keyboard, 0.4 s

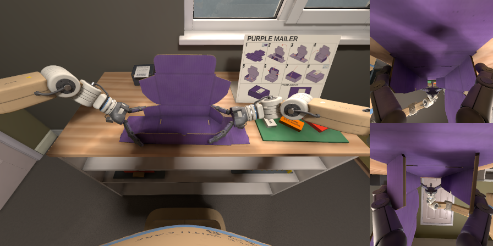R 93 425 354, -93 38 2, -2 0 -100, 126, tips 0 -90 136, 0 88 138. L -164 452 355, 67 74 0, -1 0 100, 126, tips 0 94 132, 0 -89 137. Base. Head 0 50. Camera 473, 0 77 64, 100 0 0

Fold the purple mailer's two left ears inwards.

L> a3 r3 w1 thumb 0 -4 3 index 0 4 1
